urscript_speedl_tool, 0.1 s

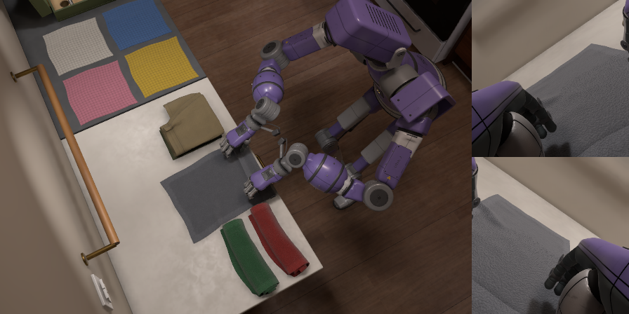R -6 1566 780, -14 98 -11, -87 -17 -45, 43, tips 15 18 124, 21 75 125, 4 76 126, -12 76 122. L 66 1567 640, -17 98 -5, 88 17 45, 42, tips 15 -18 124, 21 -75 125, 5 -75 125, -12 -76 122. Base. Camera 2415, 0 90 44, 100 0 0

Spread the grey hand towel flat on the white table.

speedl(in_tool([0.000, -0.041, -0.007, 0.10, 0.00, 0.00]), a=5) # right
rq_move(142) # right
set_thumb([0.000, 0.000, 0.000]) # right
set_index([0.000, 0.000, 0.000]) # right
set_middle([0.000, 0.000, 0.000]) # right
set_ring([0.000, 0.000, 0.000]) # right
speedl(in_tool([-0.001, 0.042, -0.007, -0.12, -0.03, 0.00]), a=5) # left
rq_move(143) # left
set_thumb([0.000, 0.000, 0.000]) # left
set_index([0.000, 0.000, 0.000]) # left
set_middle([0.000, 0.000, 0.000]) # left
set_ring([0.000, 0.000, 0.000]) # left
set_base([0.000, 0.000, 0.00])
